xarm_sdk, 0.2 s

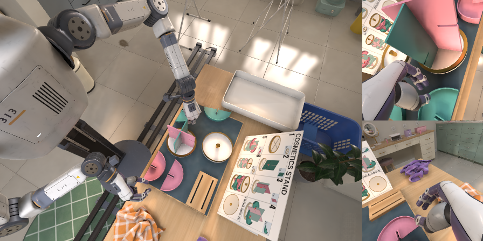R 388 -49 163, 55 45 -71, 63 -77 -1, 17, tips 15 31 124, 24 63 125, 6 63 125, -10 40 66, -21 39 59. L 390 349 70, -16 13 -98, -76 61 21, 14, tips 15 -32 125, 24 -62 126, 6 -61 125, -10 -40 66, -21 -39 60. Camera 550 -33 922, -20 37 -91, 90 44 -1
right.set_servo_cartesian([387.5, -49.4, 162.8, -179.6, -45.1, 38.9])
right.set_gripper_position(150)
right.move_thumb(14.8, 30.9, 124.1)
right.move_index(24.1, 62.7, 125.3)
right.move_middle(6.2, 63.1, 125.1)
right.move_ring(-10.0, 40.0, 65.8)
right.move_little(-21.1, 38.7, 59.1)
left.set_servo_cartesian([389.7, 348.9, 69.7, 168.0, 0.1, -128.8])
left.set_gripper_position(128)
left.move_thumb(14.6, -32.2, 124.8)
left.move_index(24.0, -61.9, 125.7)
left.move_middle(6.1, -61.4, 125.1)
left.move_ring(-9.8, -39.8, 65.9)
left.move_little(-21.2, -38.9, 59.6)

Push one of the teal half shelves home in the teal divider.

right.set_servo_cartesian([387.2, -49.2, 162.9, -179.6, -45.2, 39.0])
right.move_thumb(14.8, 30.2, 124.2)
right.move_ring(-10.0, 40.0, 65.9)
right.move_little(-20.7, 38.8, 58.7)
left.set_servo_cartesian([389.7, 348.8, 63.6, 167.9, 0.2, -128.7])
left.move_thumb(14.6, -32.3, 124.8)
left.move_index(24.0, -62.6, 125.8)
left.move_middle(6.6, -62.0, 125.8)
left.move_ring(-9.9, -39.8, 65.7)
left.move_little(-20.9, -38.8, 59.7)
